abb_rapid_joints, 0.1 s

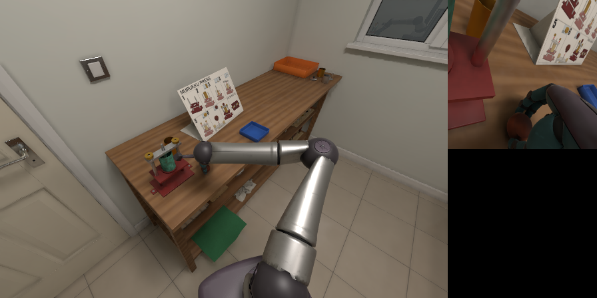R joints 43 71 87 110 -110 74 83, 566 76 24, 0 -2 -100, 98 -18 0, 35, tips 15 20 124, 24 70 125, 6 71 125, -10 43 56, -22 42 51. Torso joints 618. Base. Camera 22 132 649, 70 -19 -68, -26 -97 0
MoveAbsJ [43.3,71.0,86.8,109.6,-110.5,74.2,82.8], vmax, fine, tool0;
g_MoveTo 35.3;
Set_thumb [15.1,20.4,124.2];
Set_index [24.2,70.5,125.5];
Set_middle [5.6,71.0,125.3];
Set_ring [-10.0,43.0,55.6];
Set_little [-21.8,41.9,50.9];
Set_torso [617.9];
Set_base [0.0,0.0,0.0];

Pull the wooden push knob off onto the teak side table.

g_MoveTo 20.3;
Set_thumb [16.0,33.9,121.7];
Set_index [23.0,63.0,123.9];
Set_middle [6.1,64.8,123.7];
Set_ring [-10.1,42.8,55.4];
Set_little [-21.2,41.1,51.2];
Set_base [0.0,0.2,0.0];
